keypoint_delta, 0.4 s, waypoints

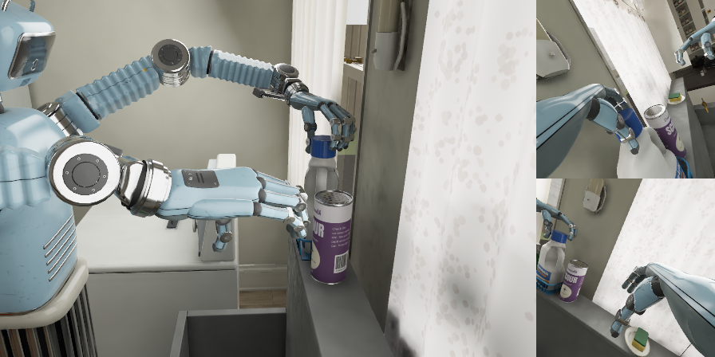R -17 274 525, 16 93 32, 94 -24 24, 86, tips 17 38 127, 25 141 127, 6 141 128, -11 141 122, -28 144 106. L 125 264 927, 2 93 -37, -58 31 76, 72, tips 16 -45 128, 25 -133 128, 6 -134 127, -11 -134 122, -28 -136 106. Camera 518, 0 35 94, 100 -1 0

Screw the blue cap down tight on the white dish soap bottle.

R498499500497502500505499502t500500500i500500500m500500500r500500500 L479497494518500480559502542t500500500i500500500m500500500r500500500l500500500
